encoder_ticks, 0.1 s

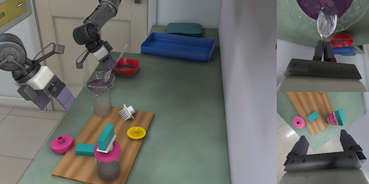R joints -4 68 8 131 71 -79 145, 406 -384 247, 42 21 -88, 87 -37 33, 94. L joints 69 29 -104 123 36 -101 128, 416 115 109, 47 26 -84, -50 87 0, 10. Torso joints 392. Base. Camera 745 -1005 690, -16 84 -53, 98 18 -1
2008,2825,2134,3535,2853,1152,3702,94,2834,2376,868,3450,2455,893,3506,10,392,0,0,2048

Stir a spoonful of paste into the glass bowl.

2011,2826,2134,3535,2855,1150,3702,94,2821,2343,867,3468,2458,852,3541,0,390,0,0,2048
